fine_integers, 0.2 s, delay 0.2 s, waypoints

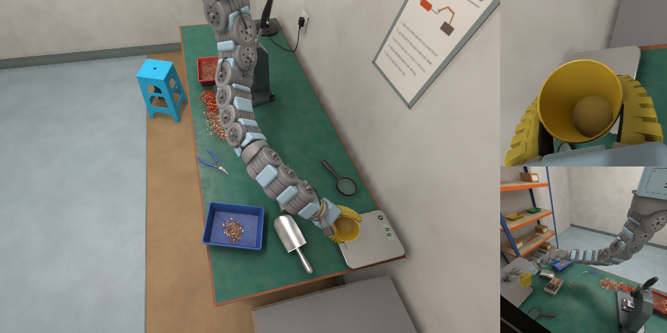R 682 418 117, 27 82 -50, 60 -55 -58, 70. Base. Camera 894 75 844, -52 3 -85, 1 100 3
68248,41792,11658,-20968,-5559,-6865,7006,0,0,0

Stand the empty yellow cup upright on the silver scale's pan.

68814,47525,10500,-20659,-10678,-9345,6443,16,-1,-1
